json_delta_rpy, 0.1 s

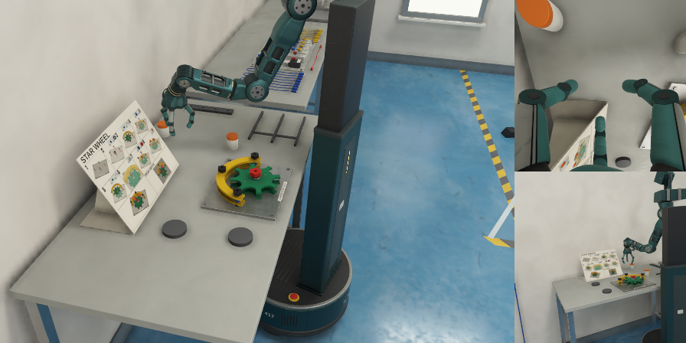R 454 249 123, -1 -1 -100, -99 15 1, 77, tips 0 -47 153, 41 23 152, -41 23 152. Base. Camera -635 1573 1053, 40 -73 -56, -87 -49 2

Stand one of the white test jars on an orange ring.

{"arm": {"position": {"x": 21.0, "y": -11.9, "z": 0.1}, "rotation": {"roll": 0.2, "pitch": -0.2, "yaw": -1.8}}}
